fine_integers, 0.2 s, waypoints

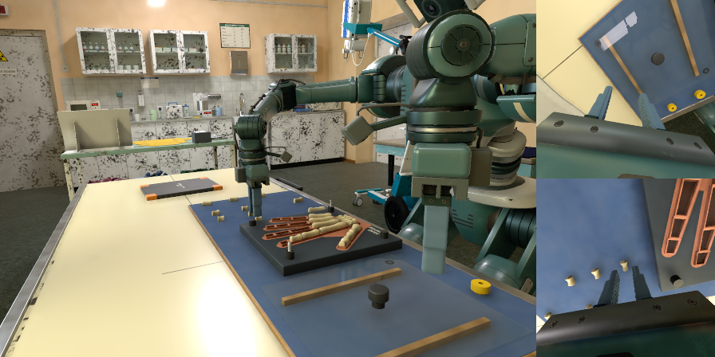R 504 -164 771, 1 0 -100, 6 100 0, 23. L 488 384 869, 0 0 -100, -72 -69 0, 46. Base. Camera 783 657 1034, -35 -91 -21, -93 37 -4
50449,-16386,77091,962,31345,47,2315,48801,38402,86883,28890,-12285,85,4628,0,0,0

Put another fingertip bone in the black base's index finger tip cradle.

50397,-16301,76191,688,31353,48,2015,48794,38400,86864,28889,-12287,78,4628,1,0,0
